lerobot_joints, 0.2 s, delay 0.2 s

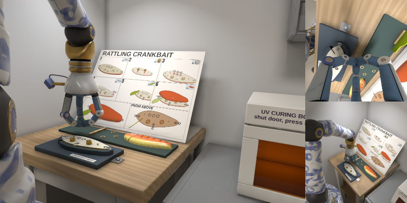R joints -8 15 -28 116 9 50 26, 430 -108 44, -1 0 -100, 63 -78 0, 2, tips 0 -8 133, 8 5 133, -8 4 132. Torso joints 449. Camera -202 -135 229, 95 -26 -18, -26 -97 4
{"j1.pos": -8.3, "j2.pos": 15.5, "j3.pos": -27.9, "j4.pos": 116.4, "j5.pos": 9.2, "j6.pos": 50.5, "j7.pos": 26.1, "grip.pos": 1, "thumb_x.pos": 0.0, "thumb_y.pos": -8.3, "thumb_z.pos": 132.6, "index_x.pos": 8.1, "index_y.pos": 4.6, "index_z.pos": 132.7, "middle_x.pos": -7.8, "middle_y.pos": 4.4, "middle_z.pos": 132.4, "t1.pos": 449.1}

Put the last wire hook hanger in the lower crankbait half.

{"j1.pos": -2.8, "j2.pos": 10.7, "j3.pos": -21.7, "j4.pos": 121.8, "j5.pos": 4.7, "j6.pos": 49.0, "j7.pos": -12.3, "grip.pos": 0, "thumb_x.pos": 0.0, "thumb_y.pos": -7.1, "thumb_z.pos": 132.0, "index_x.pos": 5.5, "index_y.pos": 3.0, "index_z.pos": 131.0, "middle_x.pos": -5.9, "middle_y.pos": 3.5, "middle_z.pos": 131.0, "t1.pos": 449.1}
